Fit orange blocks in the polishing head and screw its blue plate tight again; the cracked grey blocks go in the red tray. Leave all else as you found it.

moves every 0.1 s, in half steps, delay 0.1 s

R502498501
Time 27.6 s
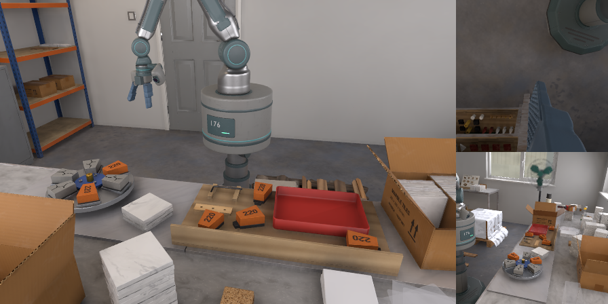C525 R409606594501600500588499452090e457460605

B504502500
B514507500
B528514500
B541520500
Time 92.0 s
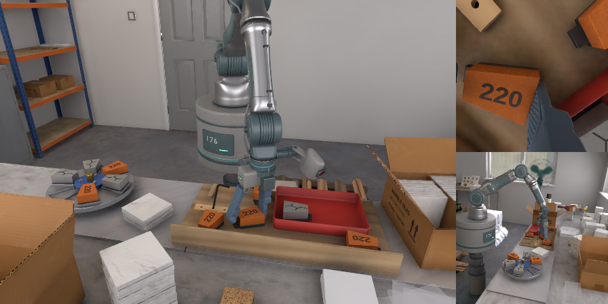C525 R522634431500600501593500536076e515493487

R499496502498498499460
R499496502498498499460
R499496502500500500460
R499496502500500500460
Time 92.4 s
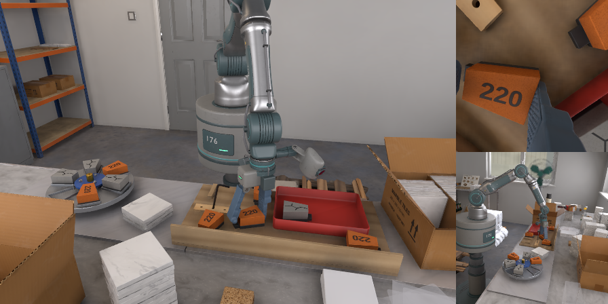C525 R522634431500600500593500537066e515492487

R499498502500500500490
R499498502500500500490
R499494502500500500490
R499476502
R499456504
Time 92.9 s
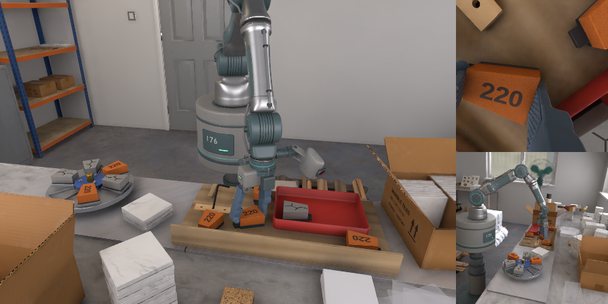C525 R522634431500600500593500537066e515492488

R499446504
R499450504
R499466502
hold
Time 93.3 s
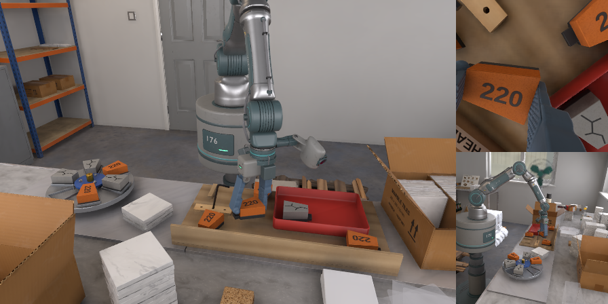C525 R522625431500600500593500537066e514486492

hold
hold
hold
R489470503
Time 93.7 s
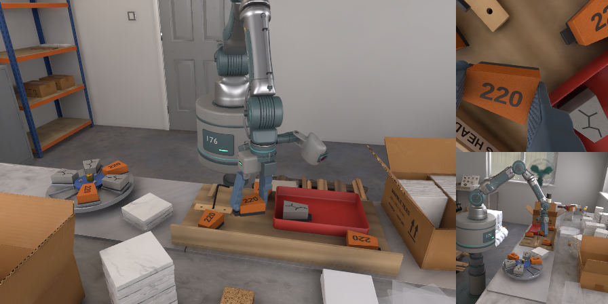C525 R522624431500600500593500537066e514486492

R476442504499502502500
R453412504498506499500
R434404507498516499500
R407412508499532498500
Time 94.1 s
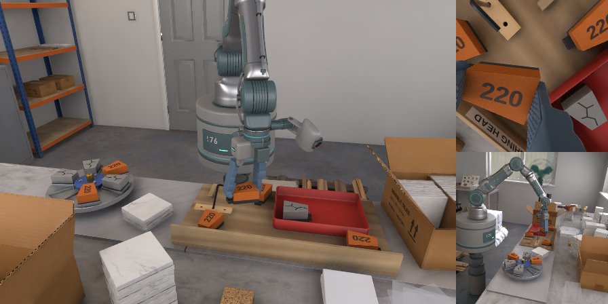C525 R514610431501600499595500532066e509477499

R388434510498548499500
R373464510497562497500
R369484511495570497500
R364496512495576497500
